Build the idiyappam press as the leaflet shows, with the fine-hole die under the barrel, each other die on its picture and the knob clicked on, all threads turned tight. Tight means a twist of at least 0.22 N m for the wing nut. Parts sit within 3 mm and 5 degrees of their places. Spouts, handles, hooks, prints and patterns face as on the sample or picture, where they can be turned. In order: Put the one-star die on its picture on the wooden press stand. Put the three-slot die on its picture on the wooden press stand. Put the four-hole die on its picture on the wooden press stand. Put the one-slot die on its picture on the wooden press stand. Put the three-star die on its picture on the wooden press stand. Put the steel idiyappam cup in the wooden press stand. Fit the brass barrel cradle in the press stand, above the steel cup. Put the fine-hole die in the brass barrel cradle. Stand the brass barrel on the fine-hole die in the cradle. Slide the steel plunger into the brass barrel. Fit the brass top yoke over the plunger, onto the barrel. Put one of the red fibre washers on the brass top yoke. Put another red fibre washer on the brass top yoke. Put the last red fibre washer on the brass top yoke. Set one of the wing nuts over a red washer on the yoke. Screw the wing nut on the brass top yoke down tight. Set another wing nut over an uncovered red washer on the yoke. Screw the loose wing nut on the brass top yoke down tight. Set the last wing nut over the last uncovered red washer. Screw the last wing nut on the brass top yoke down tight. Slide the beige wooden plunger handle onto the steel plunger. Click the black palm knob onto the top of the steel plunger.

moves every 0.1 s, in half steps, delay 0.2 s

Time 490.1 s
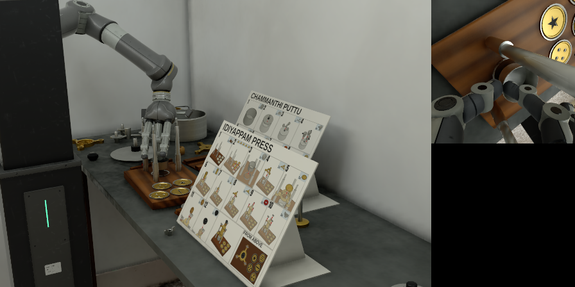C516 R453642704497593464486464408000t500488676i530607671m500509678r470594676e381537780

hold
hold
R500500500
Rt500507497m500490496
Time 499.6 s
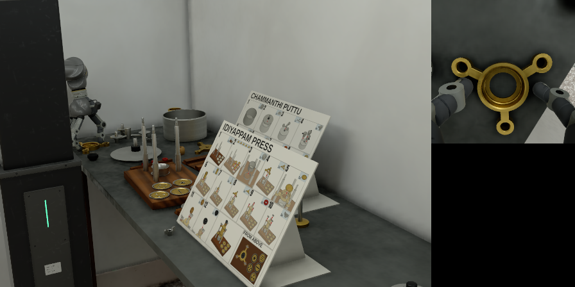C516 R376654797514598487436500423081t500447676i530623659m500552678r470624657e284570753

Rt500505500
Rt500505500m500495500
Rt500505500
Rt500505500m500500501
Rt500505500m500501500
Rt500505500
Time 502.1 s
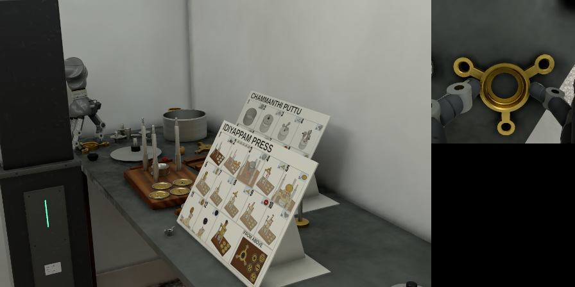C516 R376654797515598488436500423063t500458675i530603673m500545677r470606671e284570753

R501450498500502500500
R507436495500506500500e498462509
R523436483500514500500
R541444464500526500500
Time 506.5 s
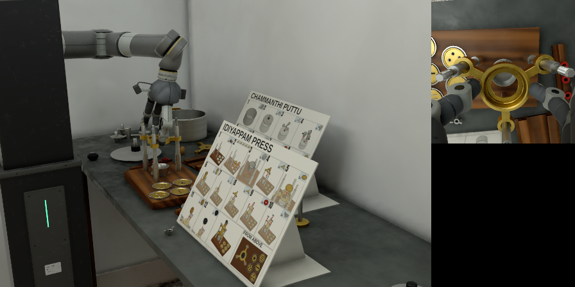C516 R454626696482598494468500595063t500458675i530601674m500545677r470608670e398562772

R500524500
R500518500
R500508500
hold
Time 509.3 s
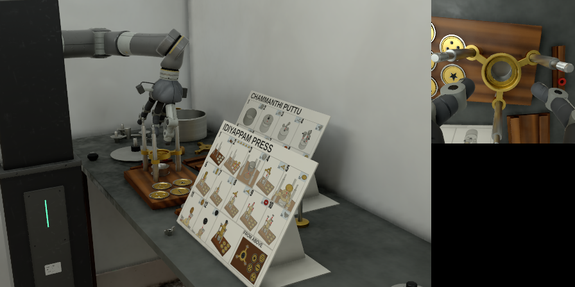C516 R456621700483598491454500589076t500449676i530625657m500549677r470622659e396557774

R502532501500496500500
R500522500
hold
hold
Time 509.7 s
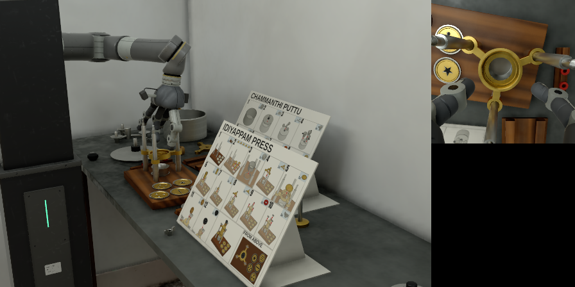C516 R457626701484598491450500586076t500449676i530625657m500549677r470622659e396561774

hold
Rt500498501m500502501
Rt500487504m500512503
Rt500477504m500527503
Rt500467501m500535500
Rt500470498m500529498
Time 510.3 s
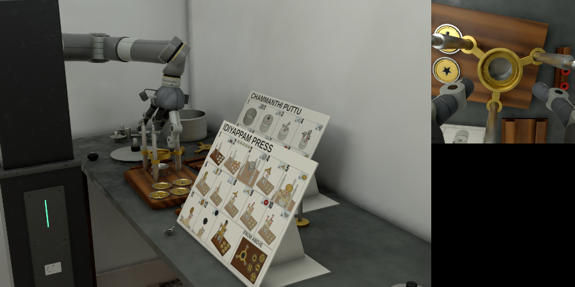C516 R457626701484598491450500587099t500439679i530625657m500561681r470622659e395561774

Rt500481497
Rt500489497m500506498
hold
hold
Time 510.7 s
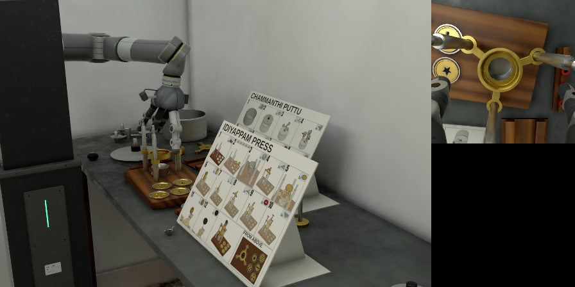C516 R457626701484598491450500587152t500411677i530625657m500590679r470622659e395561774

R502480501500498500500t500506499m500492500r500502498
R505458507500492500500t500511500m500488500
R513446519500476500500t500511500m500488500
R522444529500460500500t500509499m500489499r500503497
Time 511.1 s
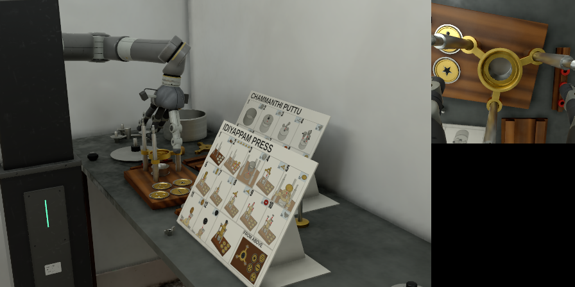C516 R458622701484598490448500585144t500415677i530625657m500582679r470622660e395557774

R532446540500444500500t500508499m500489499
R538452548500434500500t500507500m500489500e474454512
R540460552500430500500t500506500m500488500e471464512
R540466552500430500500t500507500m500487501
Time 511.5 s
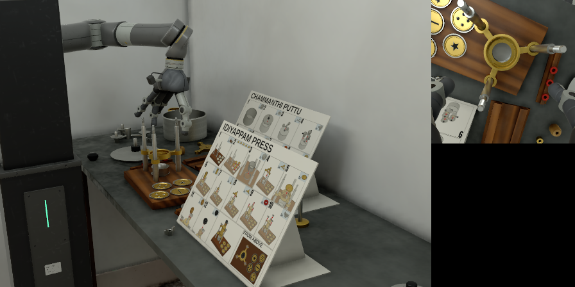C516 R464610709489598485418500558120t500425676i530625657m500568678r470621661e391546777

R540472552500430500500t500508499m500488500
R540478552500430500500t500508499m500488500
R540478552501430498500t500509500m500488498
R540478552501430498500t500509500m500488493
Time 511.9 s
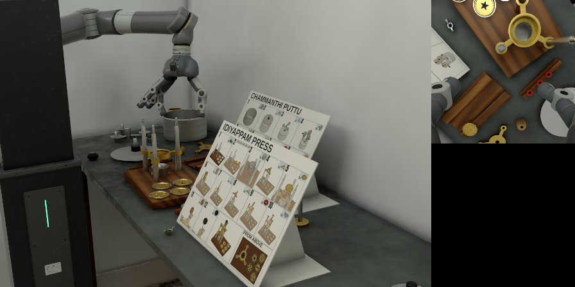C516 R472604719497598482401499514100t500432676i530625657m500555678r470621661e387537778

R539480549501430498500t500510500m500488487
R539480549501430498500t500510500m500495493
R539478549501430498500t500510500m500496493e494466495
R538478551501430498500t500510498m500498495
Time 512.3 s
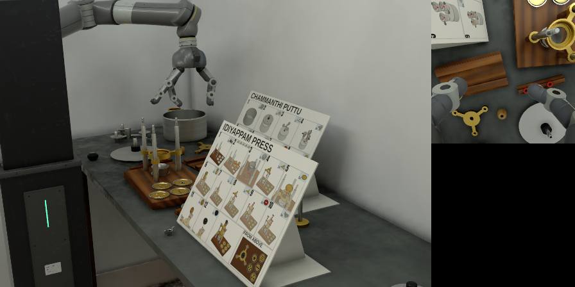C516 R481600731506598483408499460074t500442676i530625657m500539669r470621661e385528777

R539480549501430498500t500512491
R541478548501430498500t500512486
R541480548500430500500t500508494i500499501m500497499
R541480551500428500500t500504503i500495505m500490497r500501499
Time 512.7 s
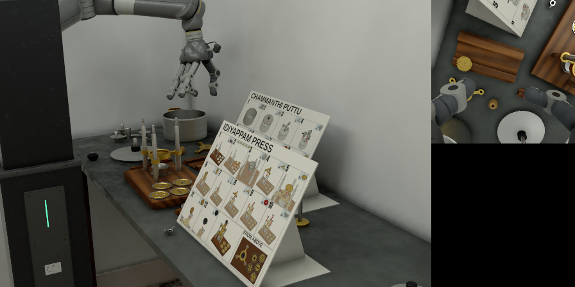C516 R491595743515598491448500415056t500457669i530625657m500536663r470621661e386519774

R541478551501428498500t500499502i500500501m500500501r500504496
R541478548501430498500t500502494i500501499m500502501e526466472
R539482546501434498500t500500493m500506502e532474472
R536488544503438500500t500500495i500502498e535478472
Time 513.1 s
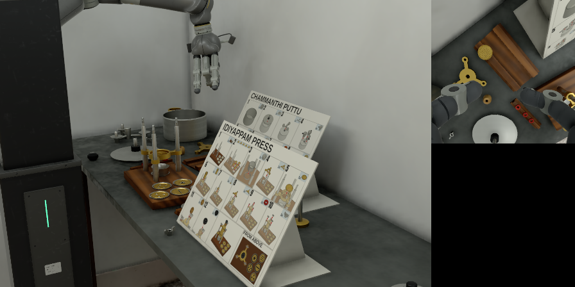C516 R501590755517598499501499400049t500461667i530623658m500534663r470620661e392510768

R528498535503450500500i500504497e531486476
R520514522501466498500t500500499
R510540513500482500500t500500499i500502498
R503566505500494500500
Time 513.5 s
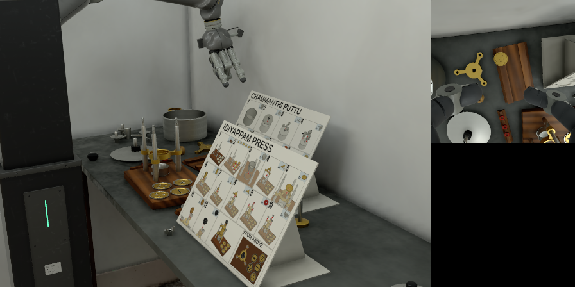C516 R507589762516599506536500407052t500461662i530624658m500536663r470620661e399507763

R500594500
R500612497
R498620499e513562516
R500620500e511566515
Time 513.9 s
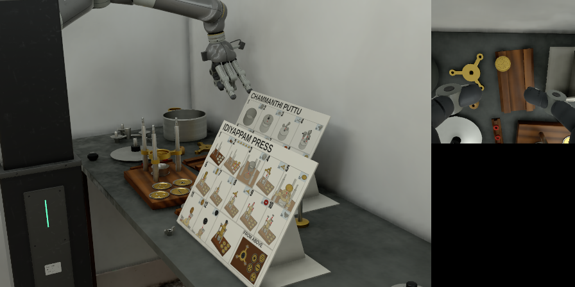C516 R508606763515599507541500409052t500461661i530625657m500537663r470620661e402516765

R500614500e516562509
R498602499e513556506
R498578499e509548505
R498552499
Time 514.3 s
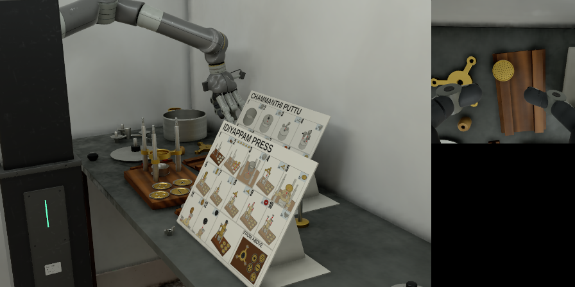C516 R508632763515599507541500409052t500461661i530625657m500537663r470620661e406530767

R500526500
hold
hold
hold
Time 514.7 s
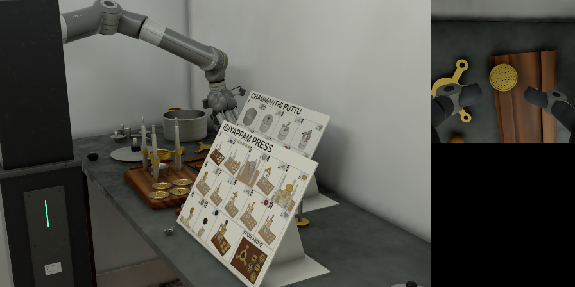C516 R508642763516599507541500409052t500461661i530625657m500537663r470620661e407535767

hold
R501522498
R503546497501498498500
R503554497
R500546500
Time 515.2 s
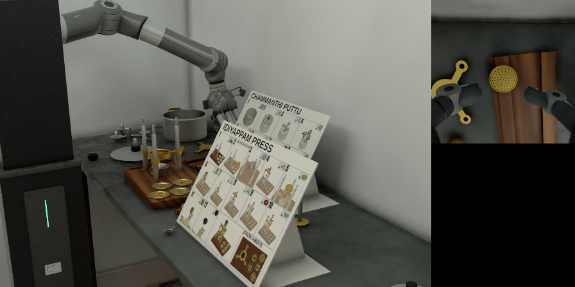C516 R508646763516598507541500409052t500461661i530625657m500537663r470620661e408537767

R498534499500500500500
R498524499
R500512500
hold
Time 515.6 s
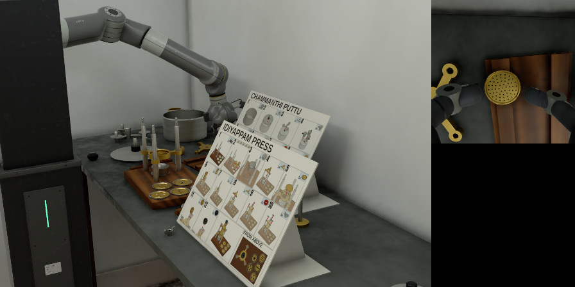C516 R508654763516598507542500409052t500461661i530625657m500537663r470620661e409542766

hold
Rt500504497m500496497
R500500500t500505497m500495497
hold
Rm500497499
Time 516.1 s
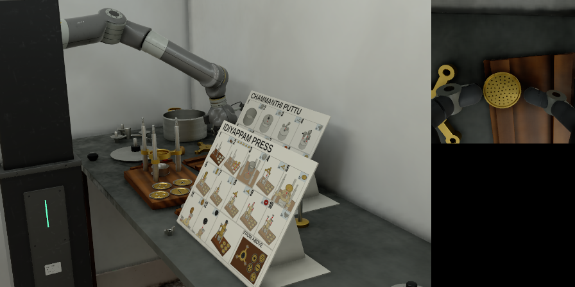C516 R508655763516598508542500409046t500464659i530625657m500534661r470620661e409542766

Rm500494500
Rt500501500
Rt500497502m500499500
Rt500505499i500498501m500497498r500504496
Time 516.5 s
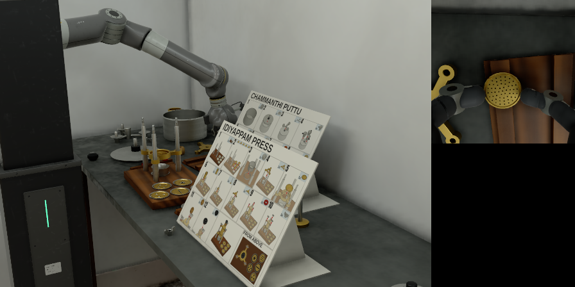C516 R508655763516598508542500409041t500466658i530625657m500530661r470620661e409542766

Rt500508498i500493506m500494497r500500499
Rt500507498i500493506m500495498r500498501
Ri500492506m500493497r500498502
Rt500506498i500492506m500492497r500499501
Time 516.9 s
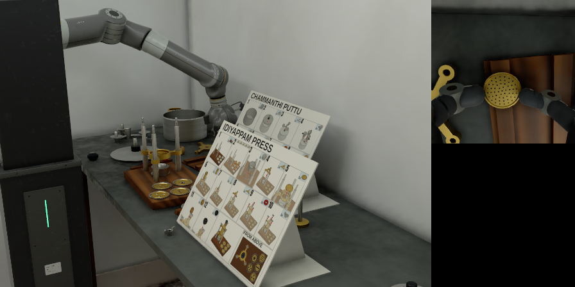C516 R508655763516598508542500409040t500467659i530620661m500530660r470616664e409542766

Rt500507497i500492506m500491496r500499500
Ri500492505m500490496r500498501
Rt500508497i500492505m500489496r500497502
R500498500i500492505r500492505
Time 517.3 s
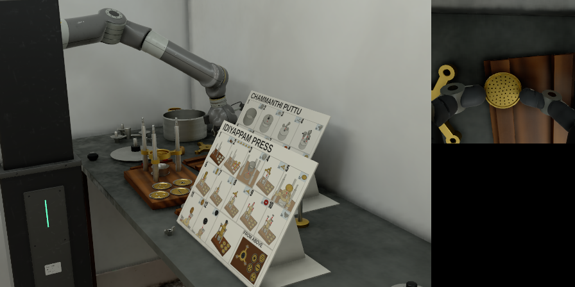C516 R508655763516598508542500409040t500467659i530612667m500530660r470613667e409542766

R500486500i500492505r500492505
R500470500i500492504r500492505
R500448500i500494503r500493504
R500426500
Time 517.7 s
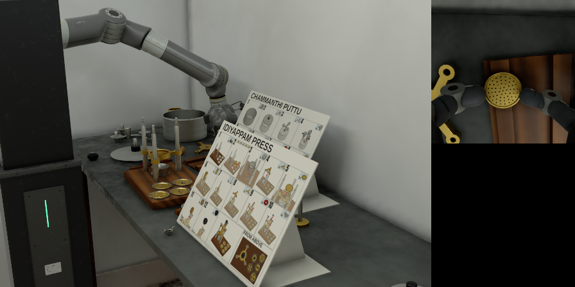C516 R508652763516598508542500409040t500467659i530601674m500530661r470605671e409540766

R500400500i500496502r500496502e482444503
R500380500e477438502
R500374500r500497501
R500372500
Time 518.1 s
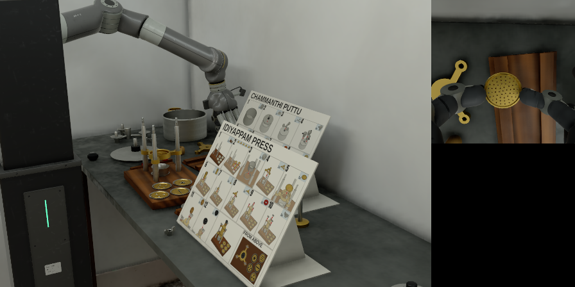C516 R508631763517598508542500409040t500467659i530596676m500530661r470600674e405528767

R497378497499496502500r500497501
R495386493499492502500r500497501
R489398482499480502500e487434478
R479410472499464502500e485428471
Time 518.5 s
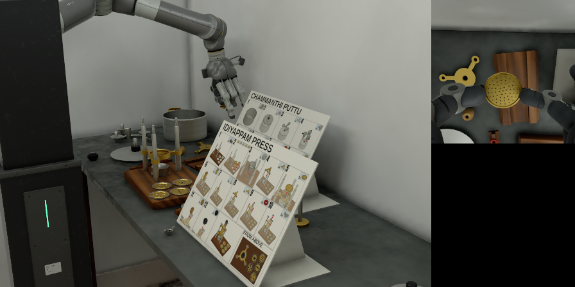C516 R508605762516598508544500410040t500467659i530595676m500530661r470596675e401512764

R467424459500448500500e485416459
R459440447502436501500e489414448
R455462441500428503500e495422441
R454480440499426502500
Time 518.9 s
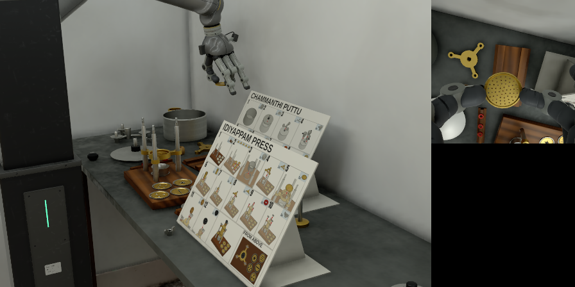C516 R501588754513598514574500432040t500467659i530595676m500530661r470595676e397495756

R453496441499424502500
R453506441499424502500
R454514440499426502500
R453518441499426502500
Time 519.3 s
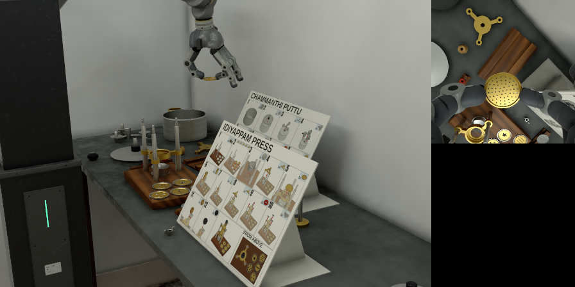C516 R491586743505598518597500477040t500467659i530595676m500530661r470595676e397481742

R451520443499426502500
R453522441499424502500
R454522443499424502500e509484465
R454522443499426502500
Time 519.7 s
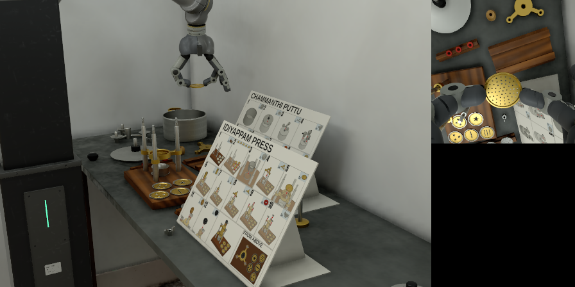C516 R481590730495598517594500533040t500467659i530595676m500530661r470595676e399474731

R453524444500426500500
R451524443500426500500
R453524441497426500500
R451524443497426500500
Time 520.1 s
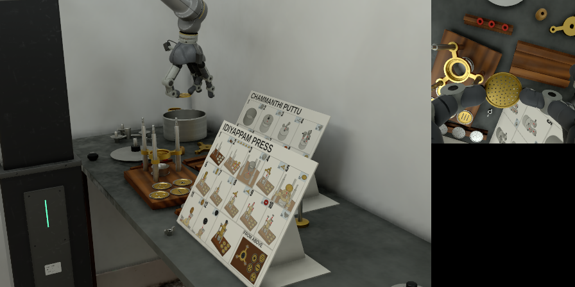C516 R469596715486598510555499584040t500467659i530595676m500530661r470595676e400470723

R452524446500426500500
R453524444500428500500
R458528451499436502500
R466532463499448502500
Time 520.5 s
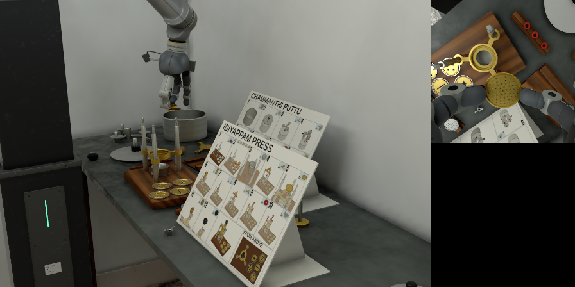C516 R458601702483599501501499600040t500467659i530595676m500530661r470595676e398467716

R480536478499468502500
R492534488498486499500
R497522497
hold
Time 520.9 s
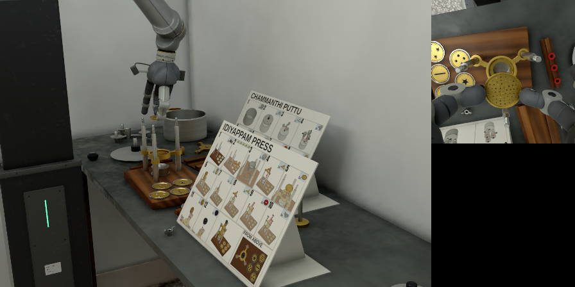C516 R453608697483598496475500597040t500467659i530595676m500530661r470595676e400467714

hold
hold
R503522500
R502544501
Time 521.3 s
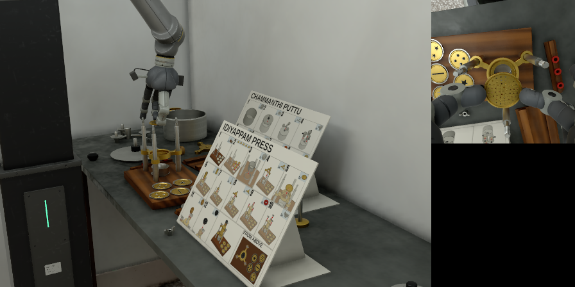C516 R453610697484599495474500597040t500467659i530595676m500530661r470595676e401468714

R502558501e538532517
R502560501e540536518
R500558500500500500500
R498552499
